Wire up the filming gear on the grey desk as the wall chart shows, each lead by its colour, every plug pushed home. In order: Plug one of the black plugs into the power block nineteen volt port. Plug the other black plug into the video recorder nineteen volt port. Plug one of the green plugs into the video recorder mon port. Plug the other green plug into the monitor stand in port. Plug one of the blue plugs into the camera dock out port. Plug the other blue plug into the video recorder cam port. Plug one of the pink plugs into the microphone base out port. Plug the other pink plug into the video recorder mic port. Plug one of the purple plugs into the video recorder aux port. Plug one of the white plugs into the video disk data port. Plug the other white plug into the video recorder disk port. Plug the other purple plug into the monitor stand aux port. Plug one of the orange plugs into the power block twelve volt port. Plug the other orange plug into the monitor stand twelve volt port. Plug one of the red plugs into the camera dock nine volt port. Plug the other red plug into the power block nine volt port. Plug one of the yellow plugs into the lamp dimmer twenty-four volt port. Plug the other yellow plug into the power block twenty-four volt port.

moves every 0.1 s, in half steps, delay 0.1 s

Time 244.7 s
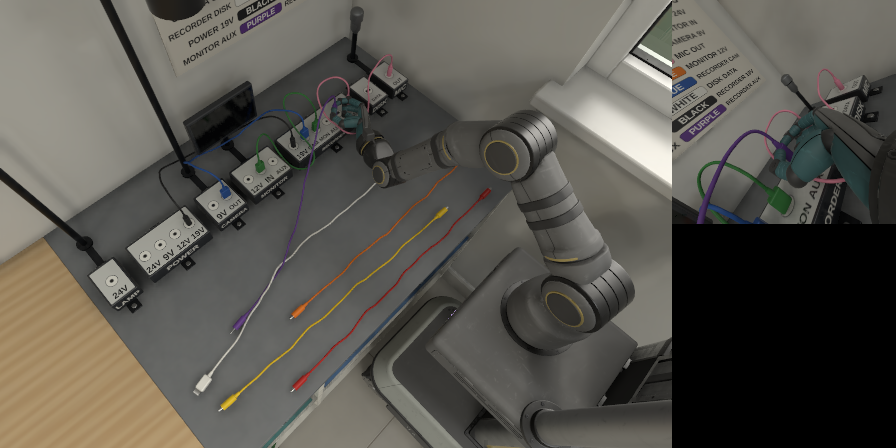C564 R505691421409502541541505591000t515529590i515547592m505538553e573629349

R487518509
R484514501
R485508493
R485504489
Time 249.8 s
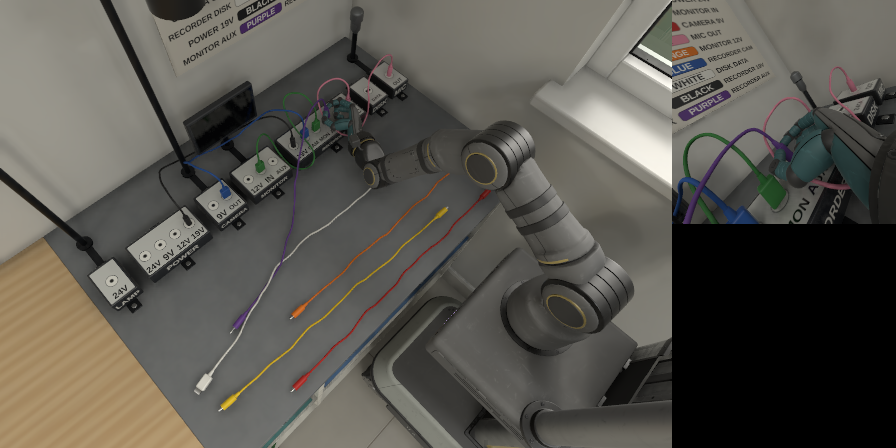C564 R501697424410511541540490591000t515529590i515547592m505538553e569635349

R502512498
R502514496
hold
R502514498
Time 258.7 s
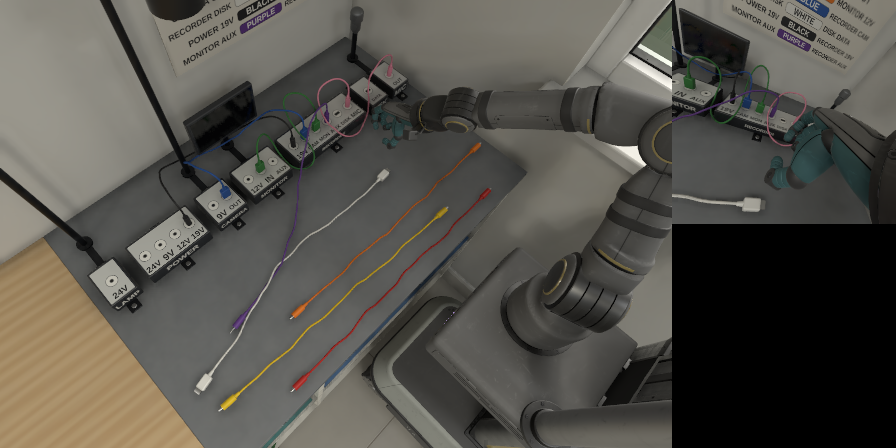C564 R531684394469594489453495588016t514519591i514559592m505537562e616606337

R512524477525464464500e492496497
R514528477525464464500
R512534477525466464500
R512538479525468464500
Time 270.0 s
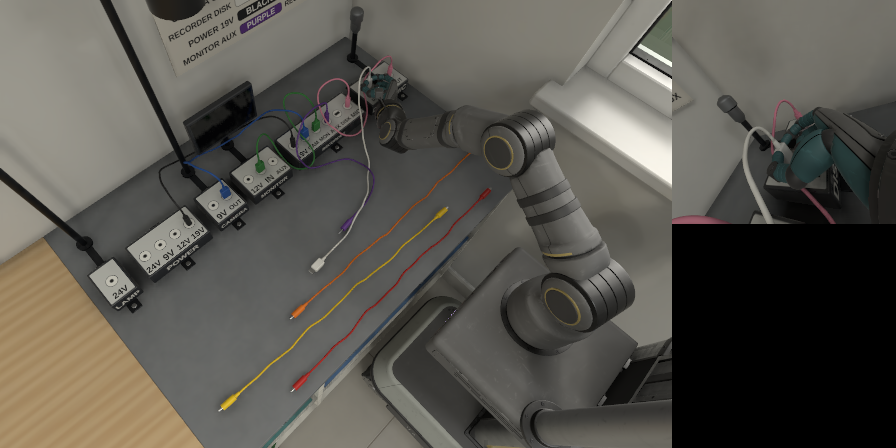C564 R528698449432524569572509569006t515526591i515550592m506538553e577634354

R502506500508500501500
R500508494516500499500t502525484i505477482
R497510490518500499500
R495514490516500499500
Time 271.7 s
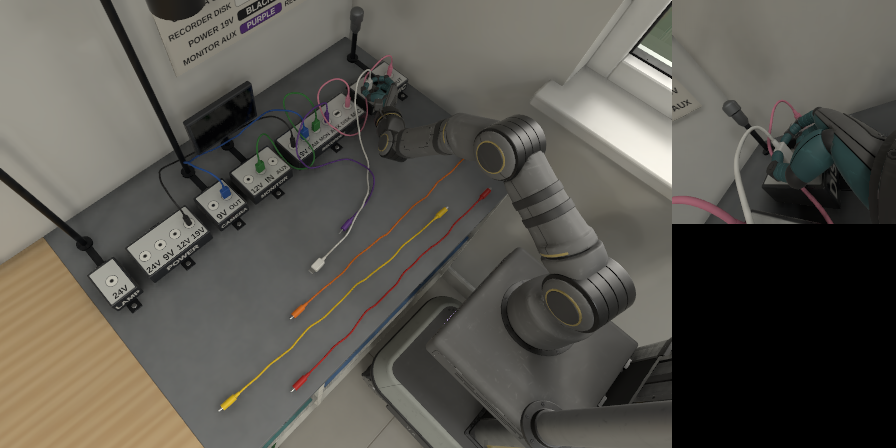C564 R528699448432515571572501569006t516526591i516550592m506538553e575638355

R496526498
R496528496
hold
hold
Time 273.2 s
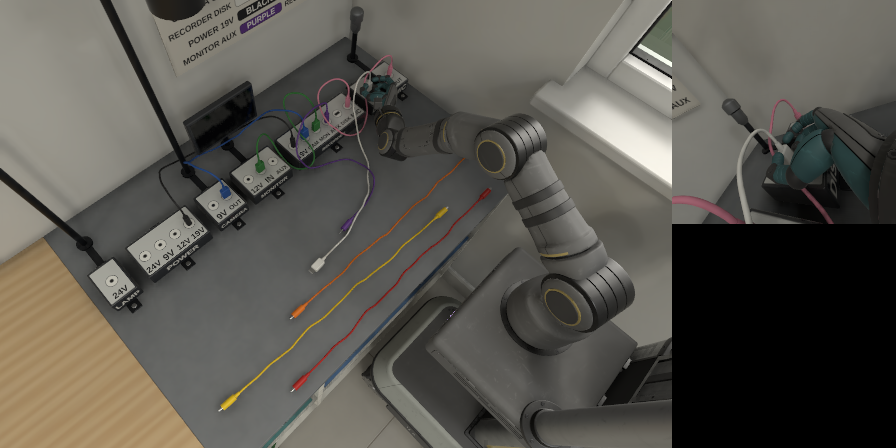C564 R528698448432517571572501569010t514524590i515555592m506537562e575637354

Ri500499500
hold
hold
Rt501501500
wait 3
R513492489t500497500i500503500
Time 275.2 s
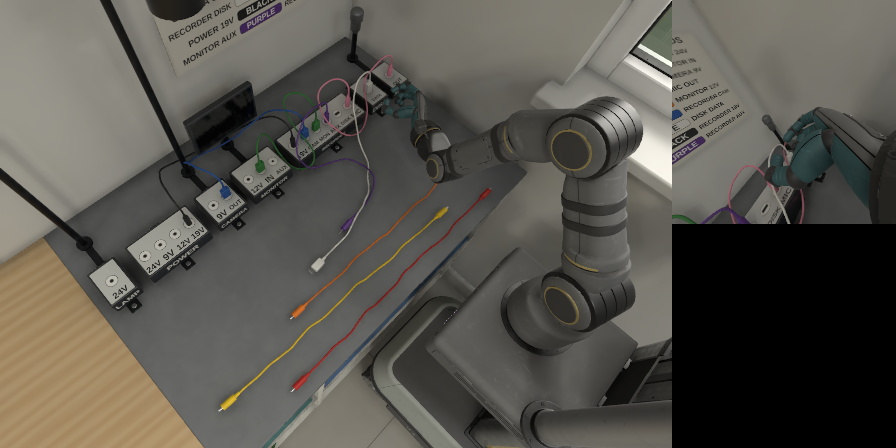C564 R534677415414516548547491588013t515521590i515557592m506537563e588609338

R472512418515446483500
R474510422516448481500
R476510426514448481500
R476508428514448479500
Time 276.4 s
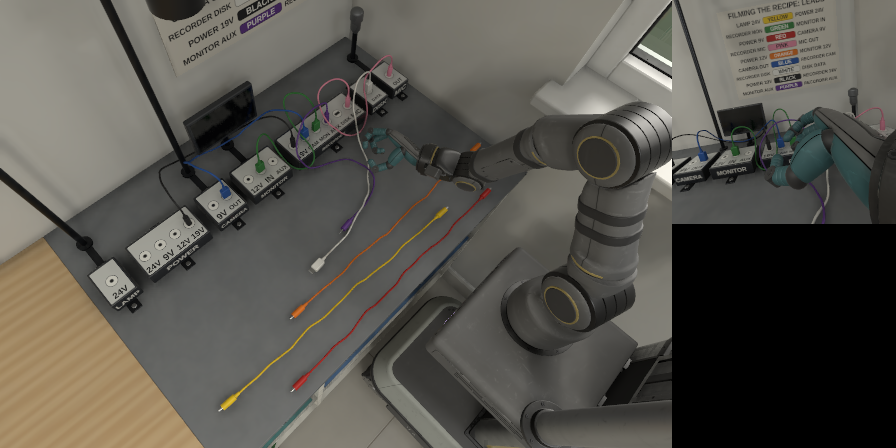C564 R521682379414547482466473590013t515521590i515557592m506537563e592603331

R465510407499458462500
R460512395497458462500
R455516382495460461500
R452526374493464463500
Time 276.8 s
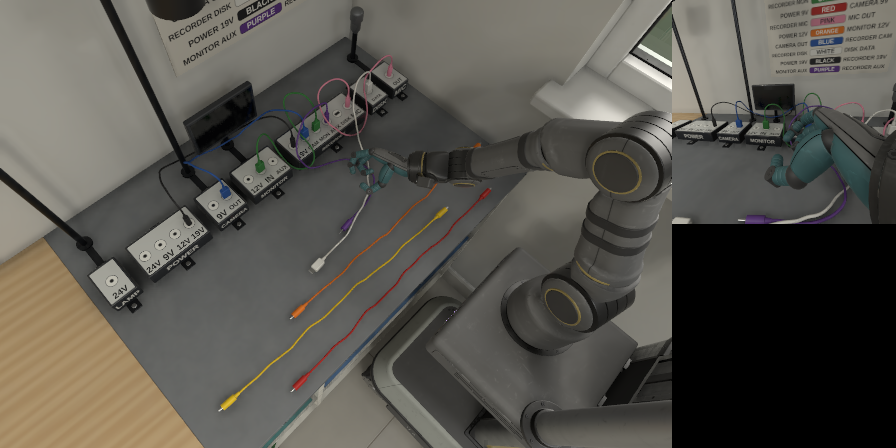C564 R516685364430562464443483580013t515521590i515557592m506537563e593600324

R452540372491468465500
R460556393492476473500
R470570419493484481500
R484570453
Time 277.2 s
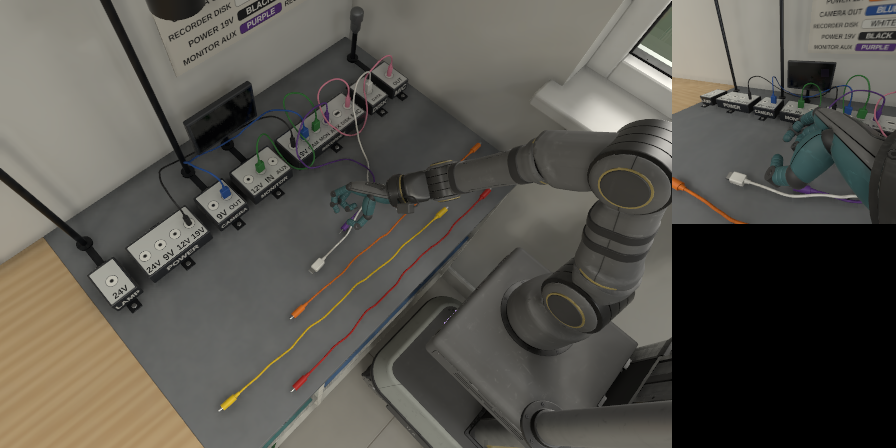C564 R510691345449571451429497570013t515521590i515557592m506537563e592599320

R492560475498496494500
R497540492
hold
hold
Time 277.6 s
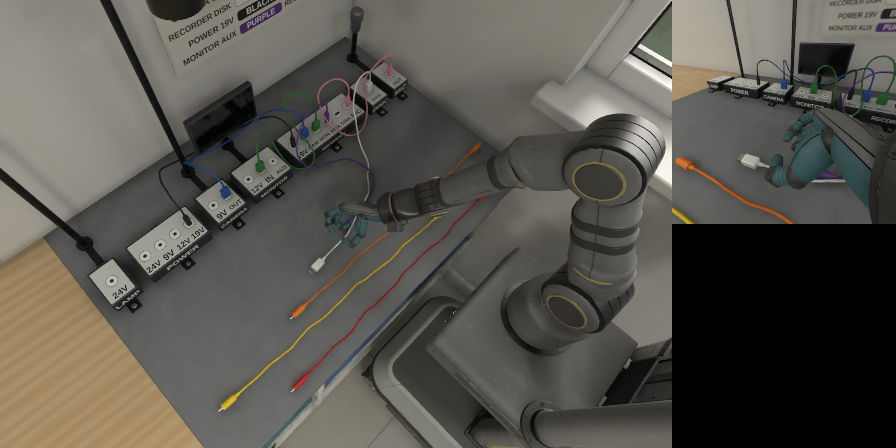C564 R508700341452572449427500569013t515521590i515557592m506537563e586602324

hold
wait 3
R496508494500498500500
R489518489
R481532480500494500500
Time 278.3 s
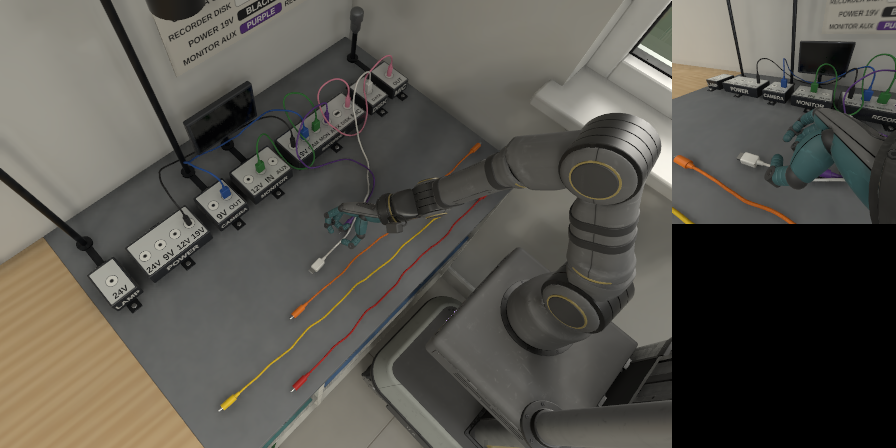C564 R508701341453572449427500569013t515521590i515557592m506537563e586603325

R476540476500494500500
R474546474500492500500
R476546476
R481544480
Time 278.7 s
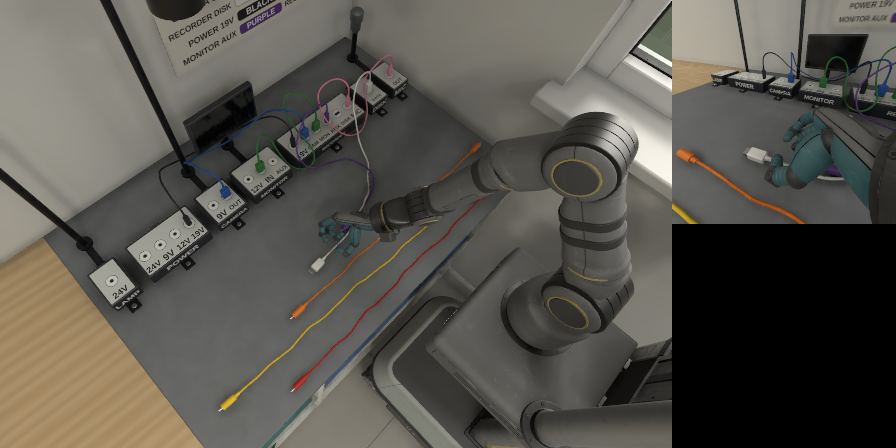C564 R505706338454572448425500566013t515521590i515557592m506537563e581606328

R487538485
R493532491
R496524496
hold
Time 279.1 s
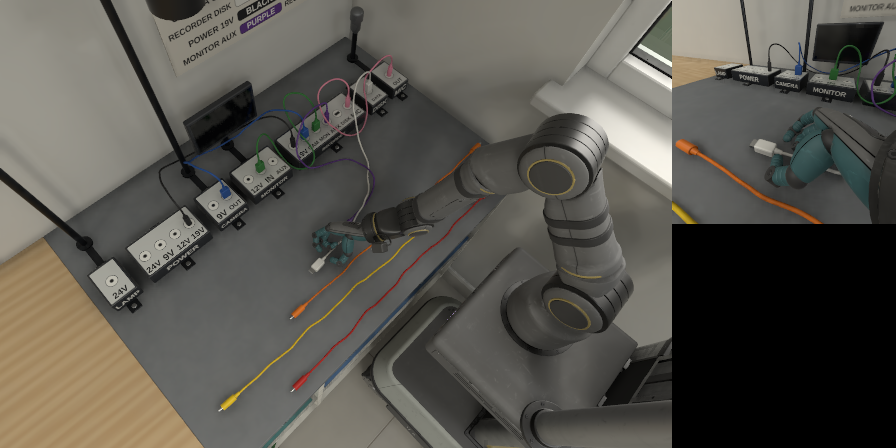C564 R502712335455572447424500565013t515521590i515557592m506537563e576610331

R500508500
hold
hold
hold
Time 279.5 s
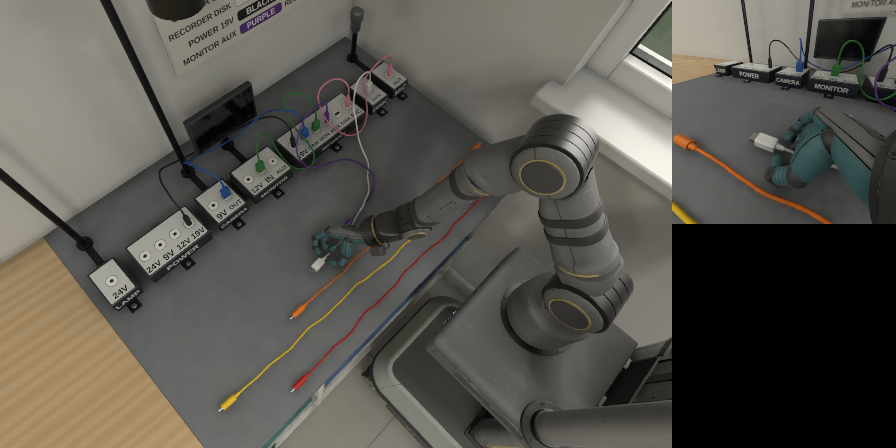C564 R502714334455572447424500565013t515521590i515557592m506537563e575611332

Rt500503500i500497500
Rt500505500i500495500
hold
Ri500495500
Ri501495500
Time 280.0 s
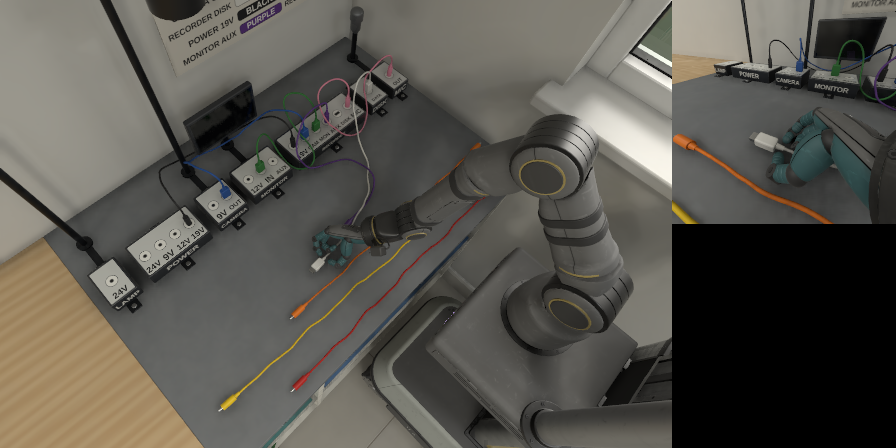C564 R502714334455572447424500565008t515525590i515554592m506537563e575611331

Rt500501500i501495500
Rt500502500i501495500
Rt500503500i500495500
Rt500503500i500495500
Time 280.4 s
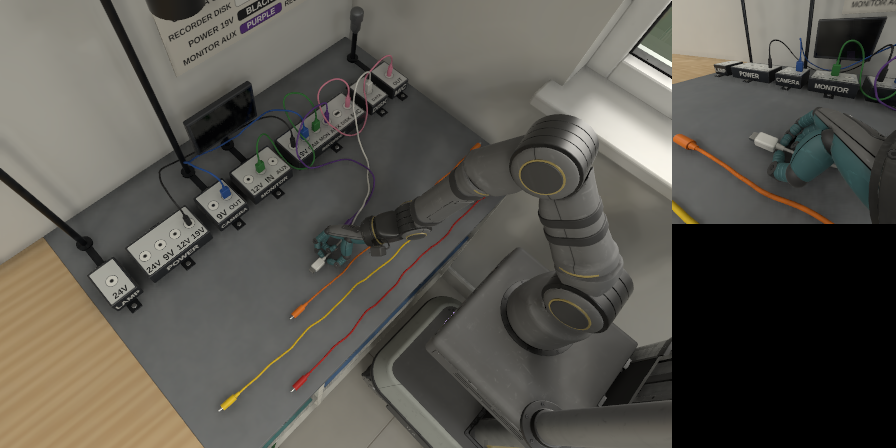C564 R502714334455572447424500565003t515527590i516548592m506537563e575611331

Rt500504500i501495500
Rt500504500i500501500
Rt500502499i501498499m500500499
Rt500504498i501495497m500500497
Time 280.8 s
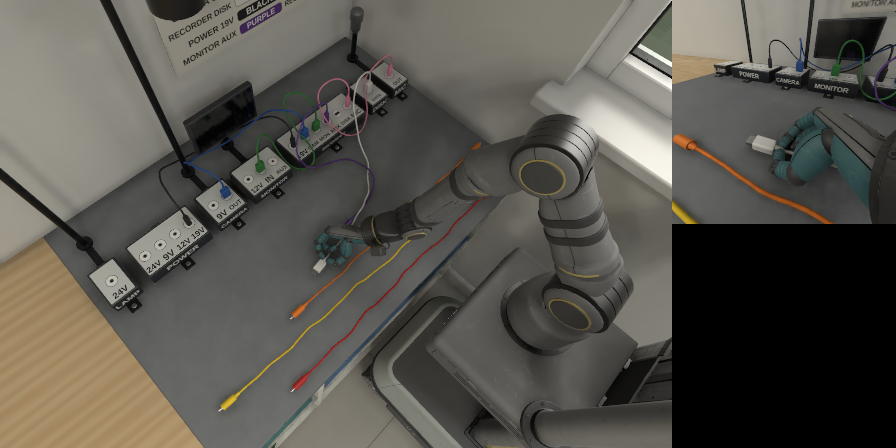C564 R502714334455572447424500565000t515529591i516545593m506537563e575611331

hold
R500498502m500500497
R500494502t500503498i500496498m500500497
R500486500
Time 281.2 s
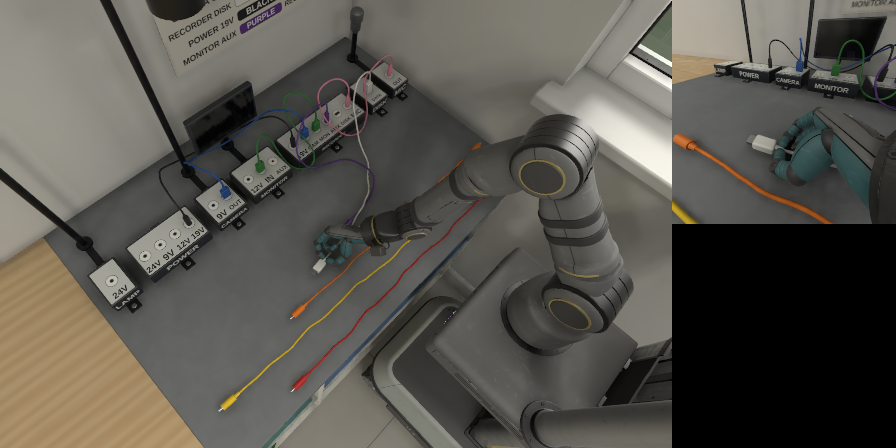C564 R502714334455572447424500565000t515530591i517545592m506537560e575611332

R502472500m500500498
R502458500t500503499
R502432502
R500412502
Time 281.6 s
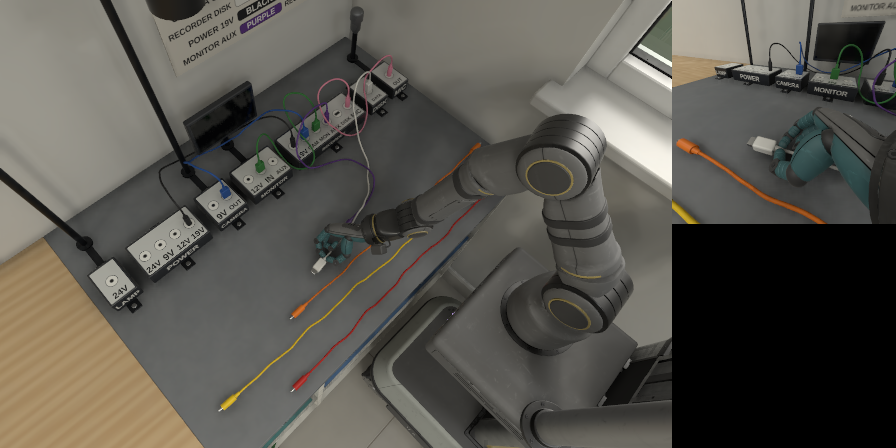C564 R502711334455572447424500565000t515529591i516544592m506537557e577609330

R500406502
R500414500
R502436500
R500458500
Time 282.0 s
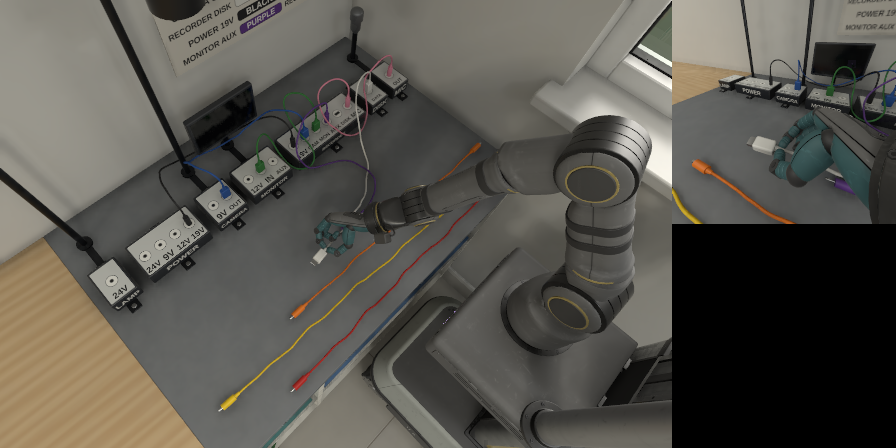C564 R502698334455572447424500565000t515529591i516544592m506537557e585603324

R500476502
hold
R500496502
hold
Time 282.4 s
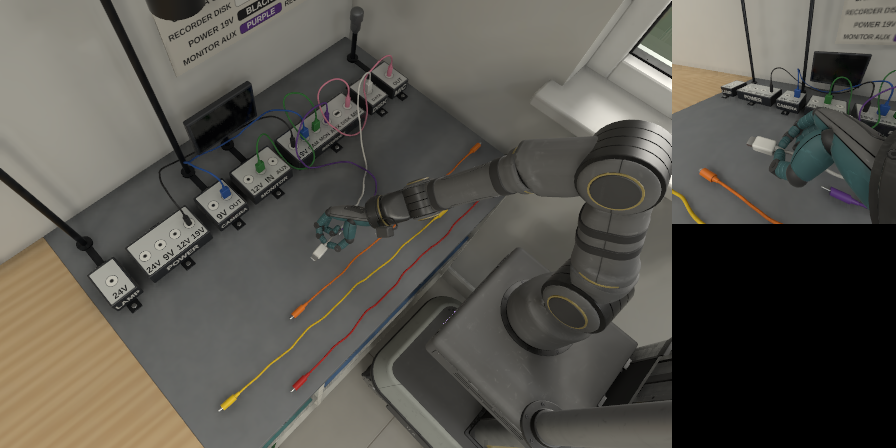C564 R502693334455572447424500565000t515529591i516544592m506537557e588600321

hold
R501484510500498502500t501506497i501495497
R502466520504498502500t501510495i502491494
R505444539512494505500t501512494i502489493m500500498
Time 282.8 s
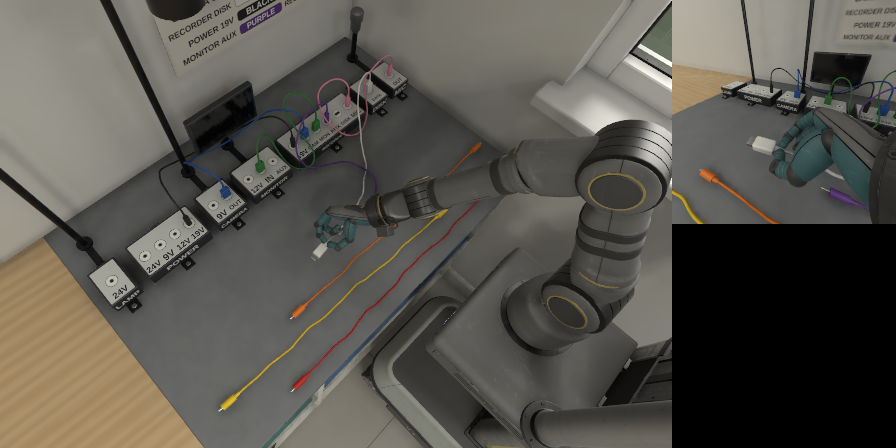C564 R502692335455572447424500565000t515529591i516544592m506537557e588600321

R508430555520490506500
R510428575529484508500m500500498
R511434589537480511500t502512493m500500498
R511450593543478511500i502488492
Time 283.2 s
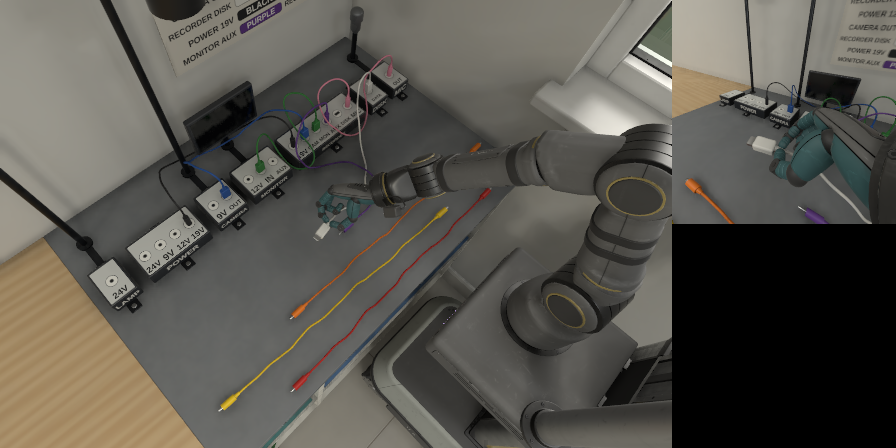C564 R503683343455576452421491560000t515530591i516544592m506537555e592598318

R511466589545478510500
R510478581548478508500
R510488573548480508500t501514492i502487491m500501499
R509492567550480506500t502516491i503485489
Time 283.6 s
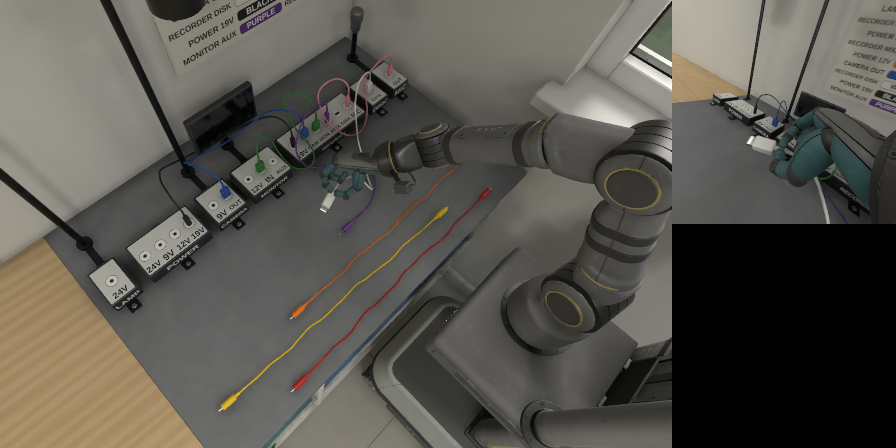C564 R505677356456583466415474546000t515530591i516544592m506537554e593599319

R509496563550480506500t502518489i503483487
R507496559550480504500t503521487i504482485
R508498557548480502500t503523484i505480482
R506498555548480500500t504524482i506478480
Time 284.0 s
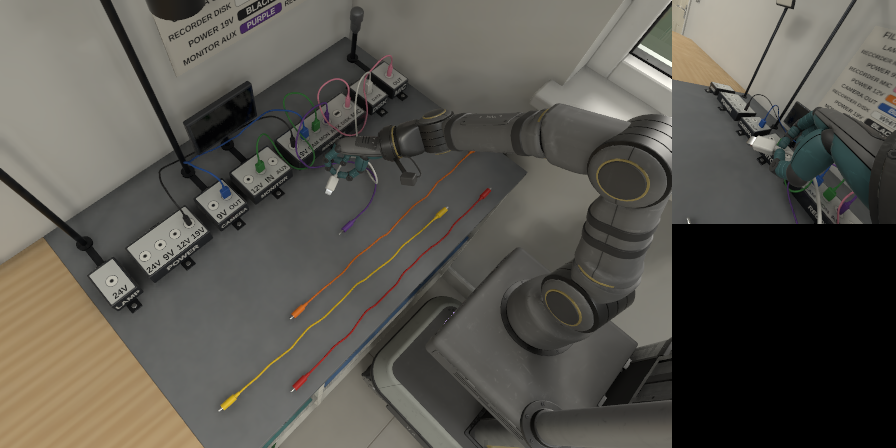C564 R506677366457589484412462529000t515530591i516544592m506538553e593600322

R506498553548480500500t503521485i505481483
R506498551550480498500t502518489i504483487m500500499
R506498551548480498500t502514492i503487491
R506498551548480496500t502513492
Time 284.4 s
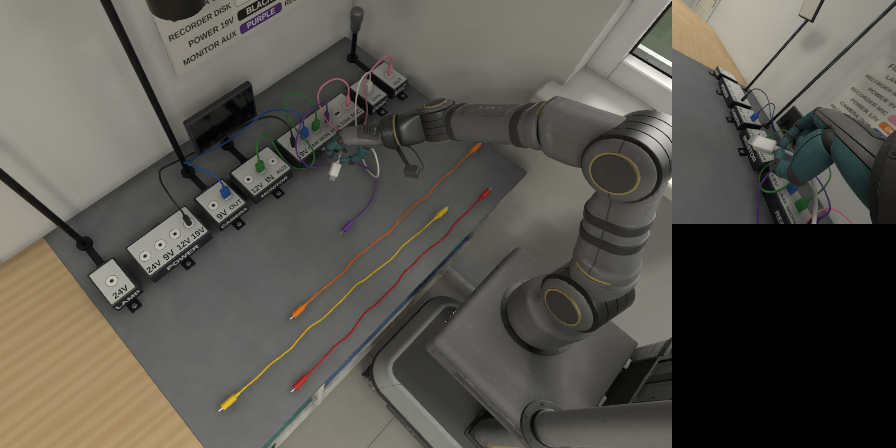C564 R507677375458591503410458509000t515530591i516544593m506538552e592601325

R506500553549478494500
R506498553549478492500
R508500553549478492500
R508500555547478492500
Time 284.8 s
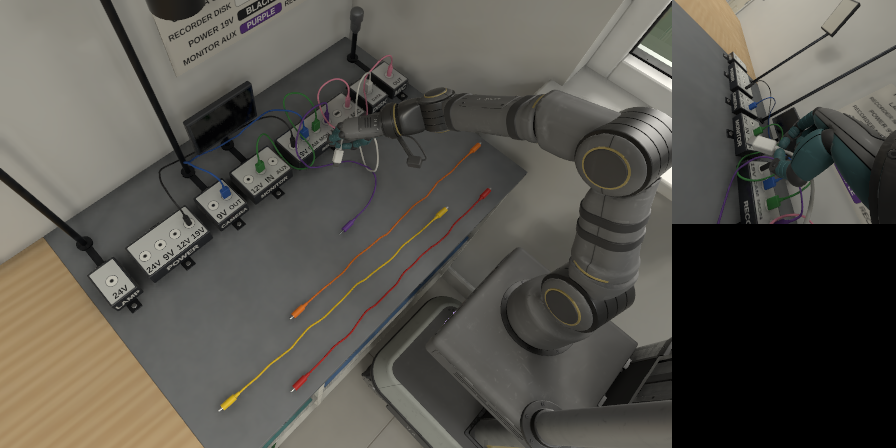C564 R508677383460589521408462489000t515530591i516544593m506538552e591602327

R507500559547478490500
R509500563545476490500
R509500567547476488500
R510500575545476488500m500500501
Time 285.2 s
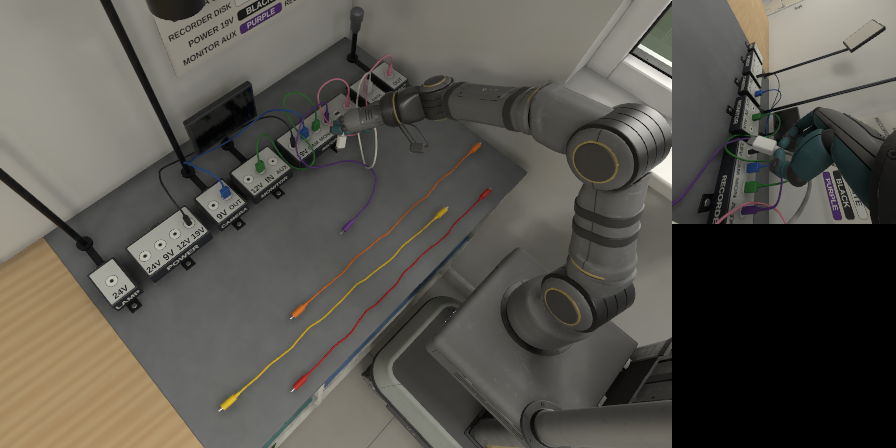C564 R510677392461584537409472469000t515530591i516544593m506538552e590603330

R511500585545476486500
R510504599543474485500
R509510613541474485500t502516491i504485489
R504524623535478487500t502518489i504484487
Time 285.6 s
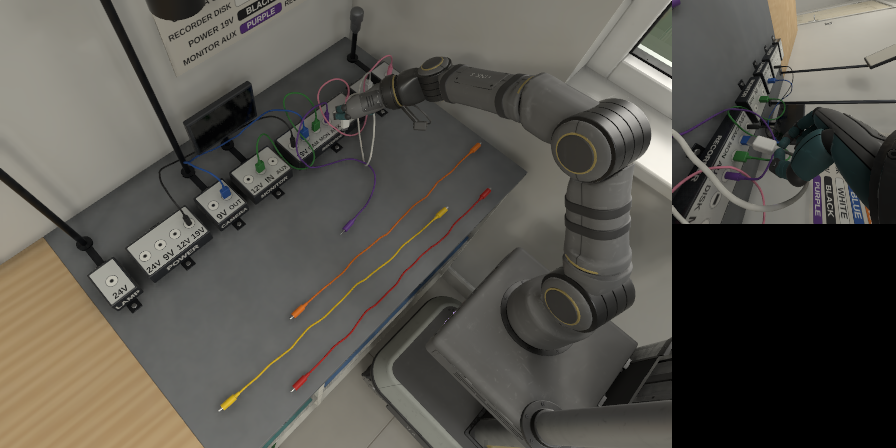C564 R511677405461577551413488453000t515530591i516544593m506538553e588607335

R498540622527484490500t503520487i505482485
R490556602t503522485i505480482
R482564577t504524483i506479480
R480560549t504524482i506478479
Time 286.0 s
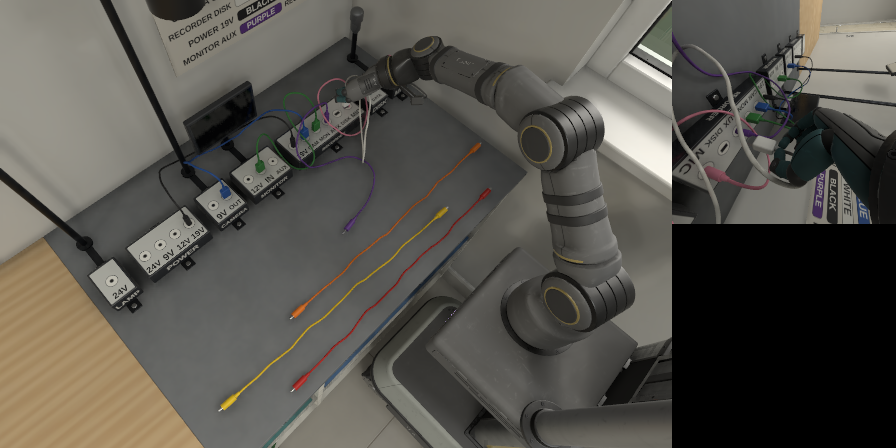C564 R511682423461572557417499444000t515530591i516544593m506538553e584618346

R482548529502500500500
R489532515
Rt503521486i505480483m500500499
R498506502t502517489i504483487
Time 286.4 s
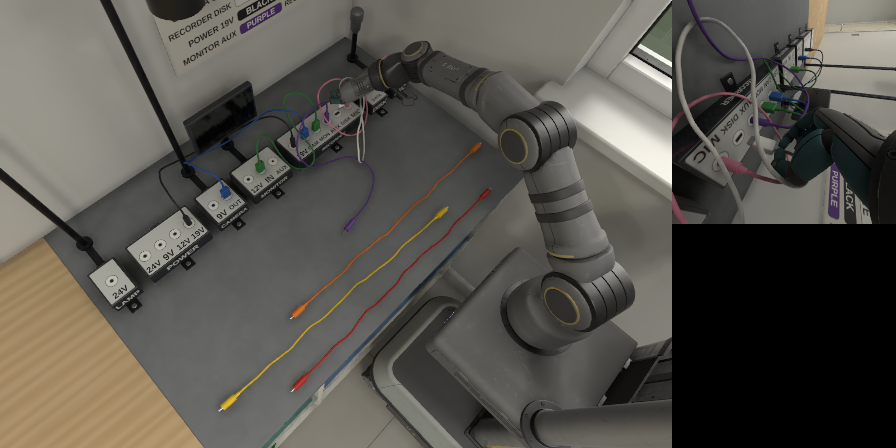C564 R509690428461571558417500444000t515530591i516544593m506538553e581627352

Rt502513492i503487490
hold
hold
hold
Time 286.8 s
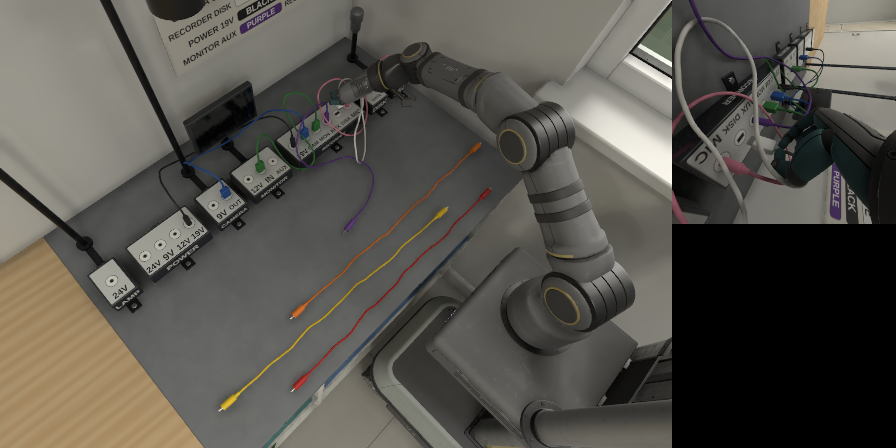C564 R508690428461571558417500444000t515530591i516544593m506538552e580627352

hold
hold
hold
hold
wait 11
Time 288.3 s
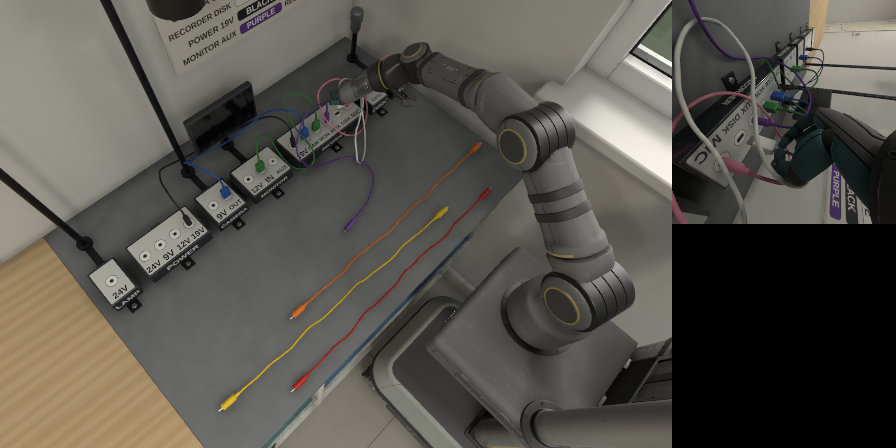C564 R508690428461571558417500444000t515530591i516544593m506538552e581627352

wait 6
R500510500504490500500
R498522502508482499500
R498526502508482499500
R496524502
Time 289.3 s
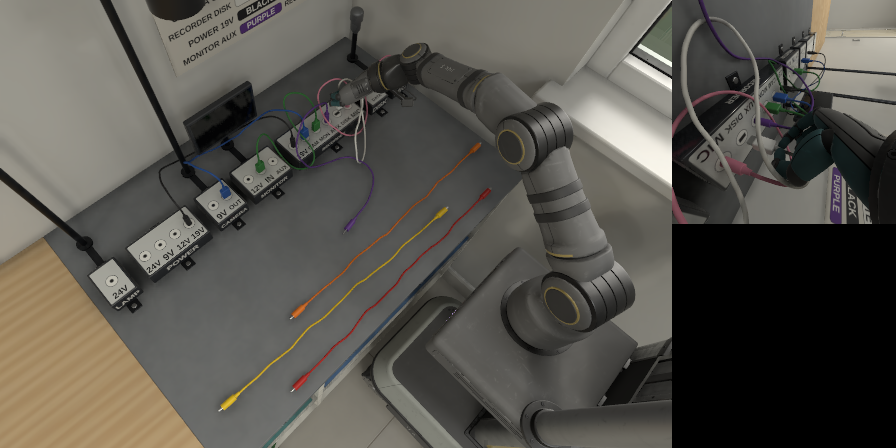C564 R508692428458570558420502440000t515530591i516544593m506538552e580628353

R496514502
R494510502
R494506502
R494504500
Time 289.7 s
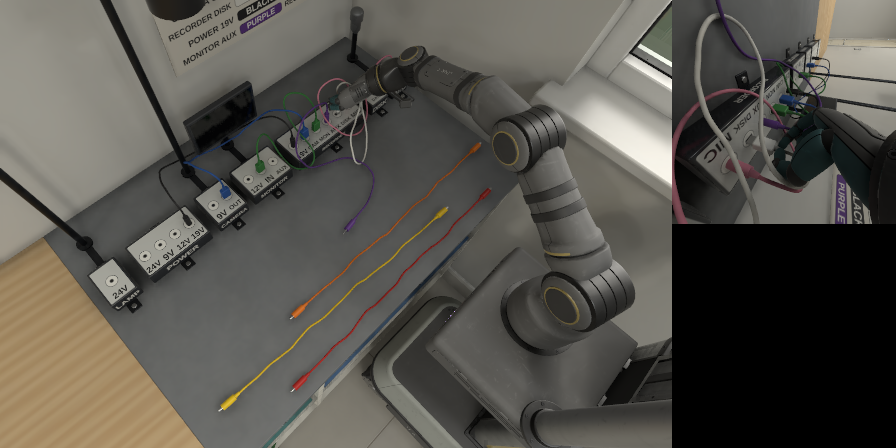C564 R507694429456569557422503437000t515530591i516544593m506538552e580631354

R496504498
R498504498500500502500
R504506498501500508500
R510508499503500514500
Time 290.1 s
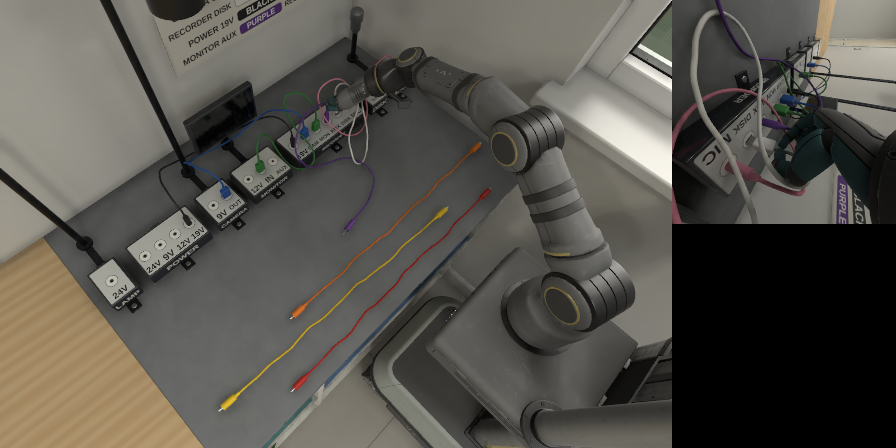C564 R507695428456569557422503437000t515530591i516544593m506538552e580632355

R514512501505500518500t502516491i503485489m500500501
R514514503505500516500t503518489i504483486
Rt503520487i505481484
Rt504522485i505480482
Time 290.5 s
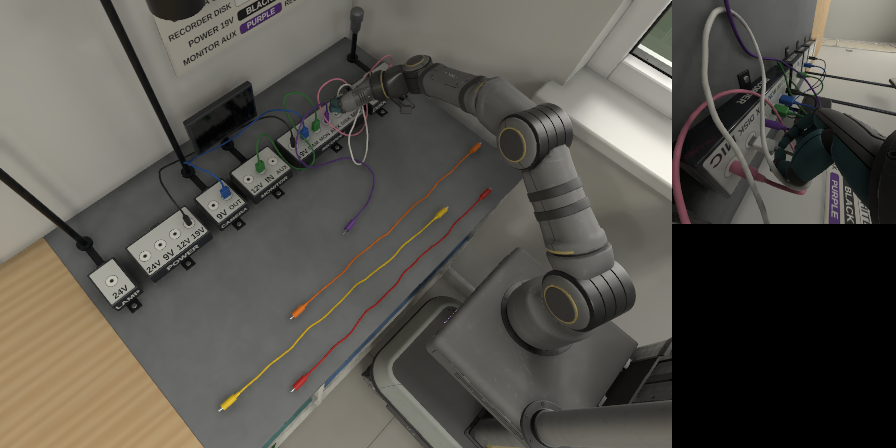C564 R508695428450564559422497437000t514530591i516544593m506538553e582631356

R504512502t504524483i506478480
Rt504524482i506477479
hold
hold
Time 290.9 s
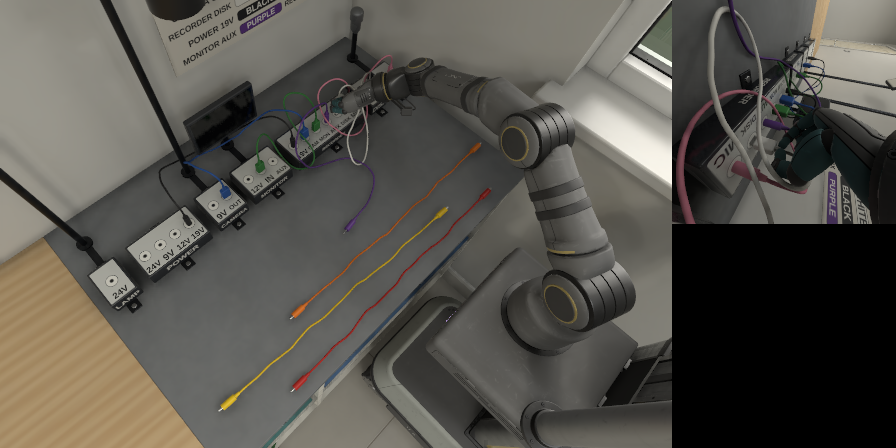C564 R508695428449563559422497437000t514531591i516544593m506538553e583631356

hold
R500510504
R500512504
R500516504
R502522504
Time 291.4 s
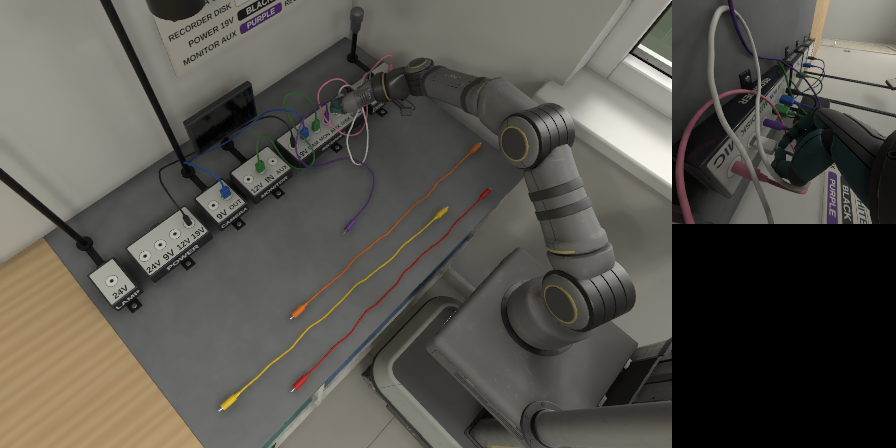C564 R508696428449563559422497437000t514531591i516544593m506538553e583631356

R502524504498500498500
R502528504
hold
hold
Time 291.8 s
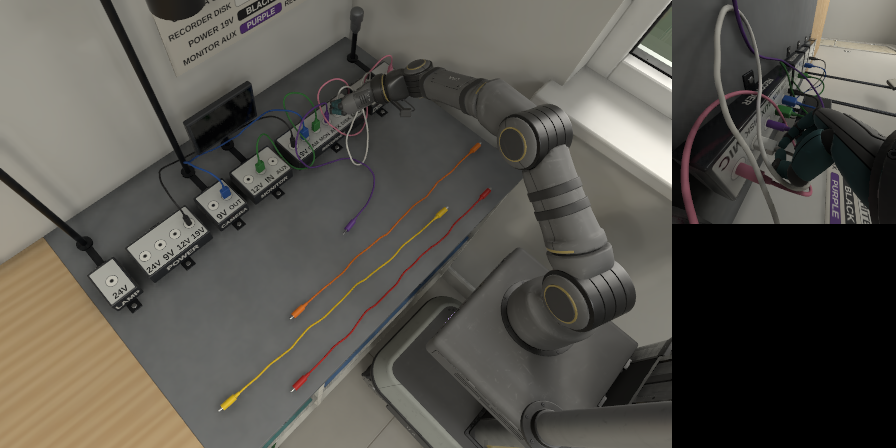C564 R508697428449563559423496437000t514531591i516544593m506538553e583632356

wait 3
R502508504t505522484i506479481m500500501
R502500502t503513492i503489490m500500502
R502498502t502501498i500502497m500500505
R502496502t501496500i499507499m500499505
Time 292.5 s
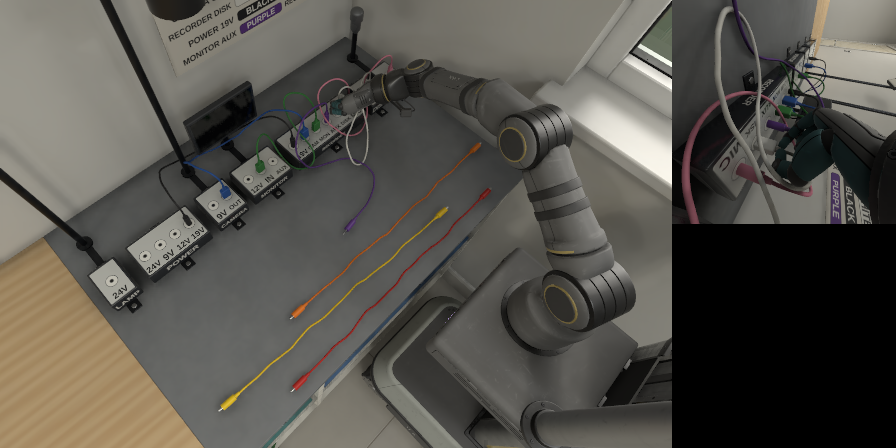C564 R508697428450563559422497437000t513531591i516545593m506538554e583632356

R502494502t501495500i499508499
R500492500t501495500i499507500m499500502
Rt501498500i500502500m499500502
Rt500499500m500500504
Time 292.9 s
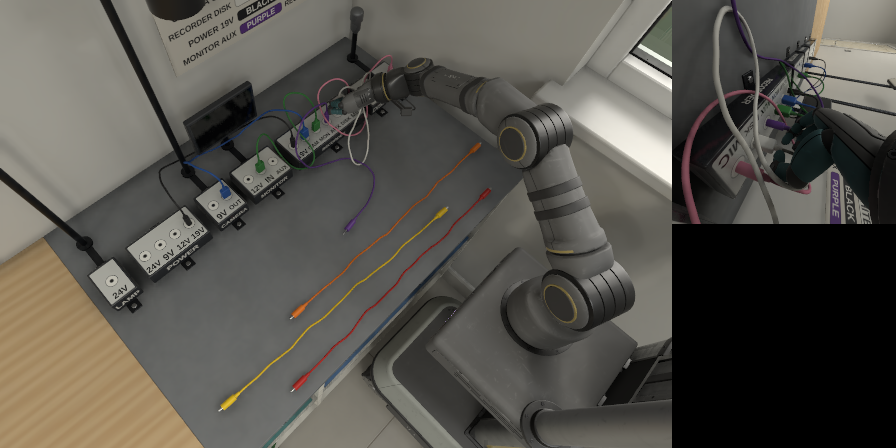C564 R508696428450564559422497437005t515527590i515553591m505537558e583632356

Rm500499503
Rt499500500m500500503
Rt500501500m500500501
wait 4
R509488493t499493501i499506500
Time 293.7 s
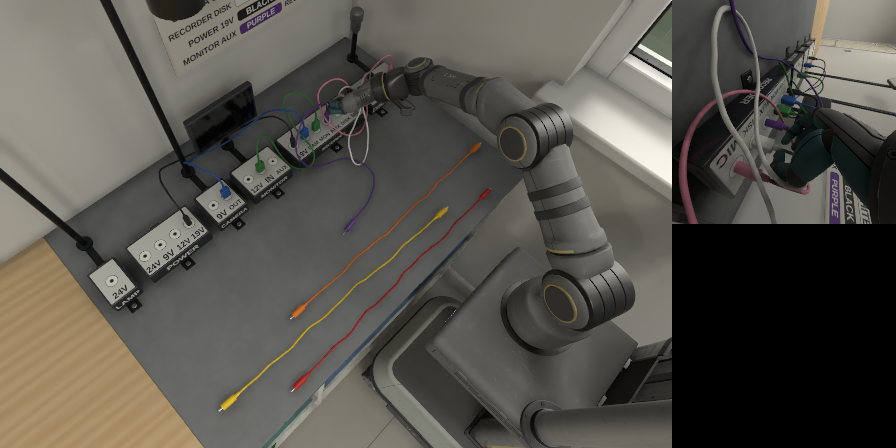C564 R508696428450564559422497437004t515527590i515552592m505537562e583632356

R515476483t499492501i499507500
R528458470
R537442459t500497500
R546426449t500499499e540418453
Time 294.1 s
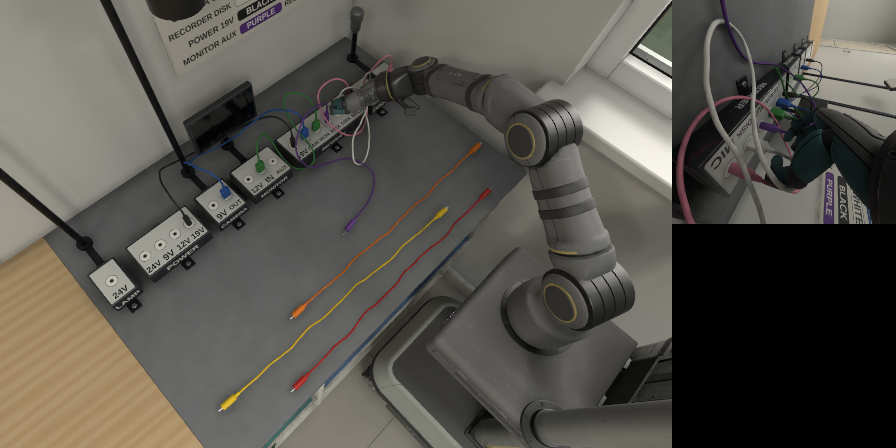C564 R510693426450563559422497437015t514520591i514559592m505537562e584628354

R551416442e545414443
R555414440
R555418442t500499500
R550430448
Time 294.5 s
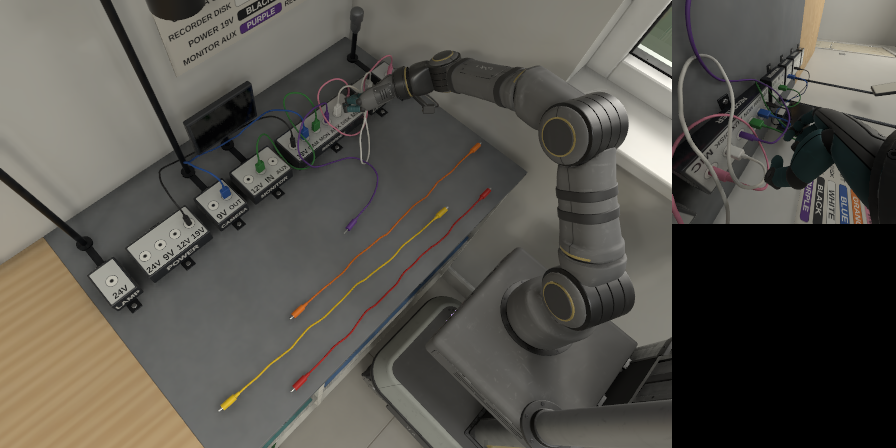C564 R518681417450563559422497437015t514520590i514559592m505537562e590615347

R543444457
R530464472
R517480485
hold
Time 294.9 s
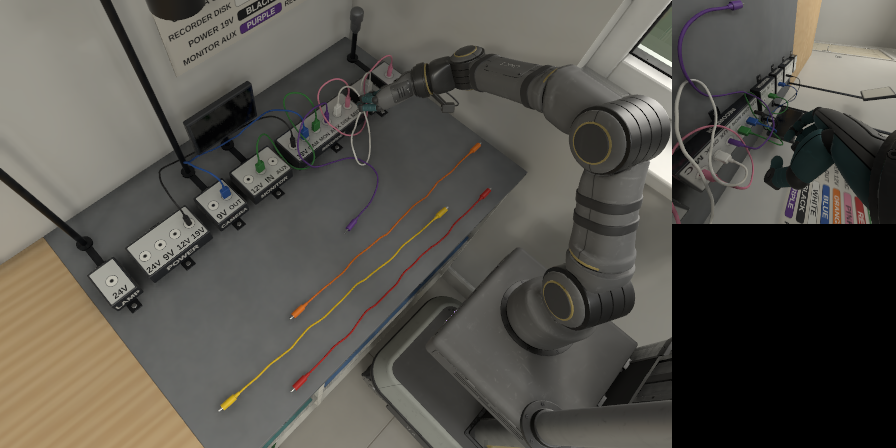C564 R524672411450563559422497437016t514520590i514559592m505537562e595607338

hold
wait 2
R499504486494502500500t500501500i500498500
R498508472488508499500t500506499i501494498m500500499
R498514454480514498500t500502500i500498500m499500500
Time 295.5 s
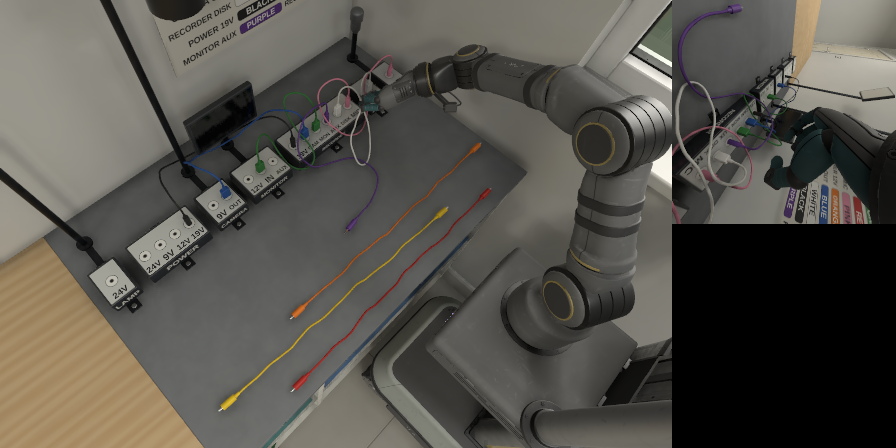C564 R525672410450564559422497437015t514520590i514559592m505537562e595606337

R498516444474518498500t501507498i501494498m500500498
R499518438466524499500t500499501i499502501m500500501
R499518438460528499500i500502501
R499518442456530499500t500497501
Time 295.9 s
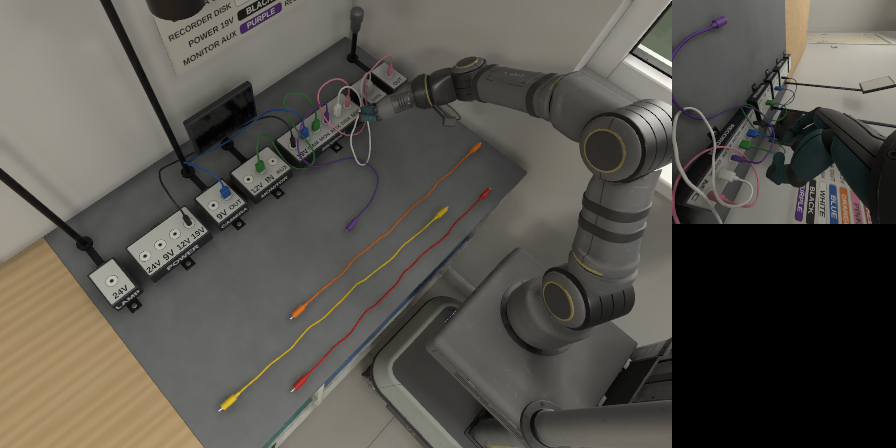C564 R524674403455570555417490445008t514525589i515554590m505537561e596603332

R498516448454532498500
R497514456454532498500
R499514460454532498500
R499512464454530498500
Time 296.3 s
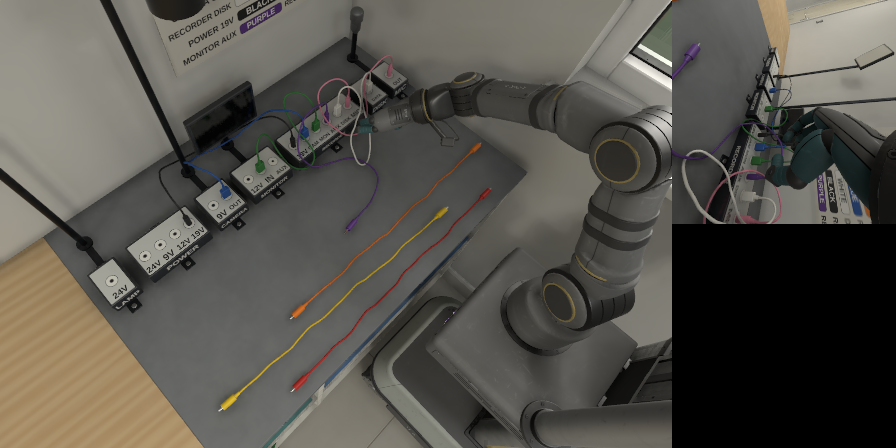C564 R524677394463582544410479462012t514522590i515557592m505537563e596601328

R499512464454530498500
R499510468454532496500
R499510468454532496500
R499510468454532496500
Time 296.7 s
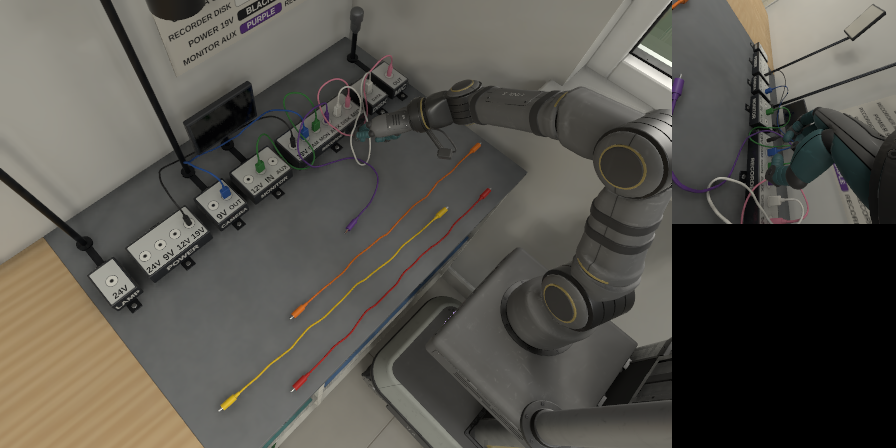C564 R524679388469591528405473483012t514522590i515557592m505537563e596600325

R498510470454532498500
R500512470454532498500
R501512468454532498500
R501514468454532498500
